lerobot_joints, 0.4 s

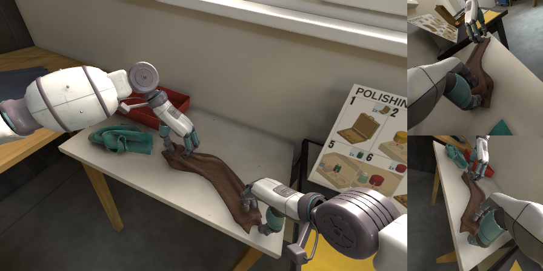R joints 85 64 -95 108 68 -29 1, 625 -240 29, 2 2 -100, 66 75 3, 42, tips 21 27 153, 30 89 155, 6 89 154. L joints 59 25 -41 81 72 -74 -54, 732 55 27, 1 -3 -100, -11 99 -3, 27, tips 22 -37 152, 30 -84 154, 6 -85 154. Torso joints 494. Base. Camera 335 -158 514, 70 23 -68, 40 -91 11
{"right_j1.pos": 84.8, "right_j2.pos": 64.1, "right_j3.pos": -94.6, "right_j4.pos": 108.2, "right_j5.pos": 67.9, "right_j6.pos": -28.5, "right_j7.pos": 1.2, "right_grip.pos": 35, "right_thumb_x.pos": 21.4, "right_thumb_y.pos": 26.5, "right_thumb_z.pos": 153.5, "right_index_x.pos": 30.0, "right_index_y.pos": 88.9, "right_index_z.pos": 154.9, "right_middle_x.pos": 5.6, "right_middle_y.pos": 89.3, "right_middle_z.pos": 154.3, "left_j1.pos": 59.5, "left_j2.pos": 24.8, "left_j3.pos": -40.7, "left_j4.pos": 81.2, "left_j5.pos": 71.9, "left_j6.pos": -74.1, "left_j7.pos": -54.0, "left_grip.pos": 23, "left_thumb_x.pos": 21.7, "left_thumb_y.pos": -36.6, "left_thumb_z.pos": 152.2, "left_index_x.pos": 29.8, "left_index_y.pos": -84.1, "left_index_z.pos": 153.9, "left_middle_x.pos": 5.6, "left_middle_y.pos": -84.7, "left_middle_z.pos": 153.9, "t1.pos": 493.5, "forward.pos": 0.0, "left.pos": 0.0, "turn_left.pos": 0.0}

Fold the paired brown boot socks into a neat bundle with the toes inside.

{"right_j1.pos": 87.1, "right_j2.pos": 65.2, "right_j3.pos": -95.4, "right_j4.pos": 110.0, "right_j5.pos": 68.8, "right_j6.pos": -29.7, "right_j7.pos": 1.7, "right_grip.pos": 36, "right_thumb_x.pos": 21.4, "right_thumb_y.pos": 26.4, "right_thumb_z.pos": 153.3, "right_index_x.pos": 30.1, "right_index_y.pos": 89.3, "right_index_z.pos": 154.9, "right_middle_x.pos": 5.7, "right_middle_y.pos": 89.1, "right_middle_z.pos": 154.2, "left_j1.pos": 60.3, "left_j2.pos": 25.3, "left_j3.pos": -40.4, "left_j4.pos": 82.7, "left_j5.pos": 72.2, "left_j6.pos": -75.5, "left_j7.pos": -52.4, "left_grip.pos": 25, "left_thumb_x.pos": 21.5, "left_thumb_y.pos": -33.9, "left_thumb_z.pos": 152.3, "left_index_x.pos": 29.8, "left_index_y.pos": -84.6, "left_index_z.pos": 154.0, "left_middle_x.pos": 5.6, "left_middle_y.pos": -84.1, "left_middle_z.pos": 154.3, "t1.pos": 494.2, "forward.pos": 0.1, "left.pos": 0.0, "turn_left.pos": 0.0}
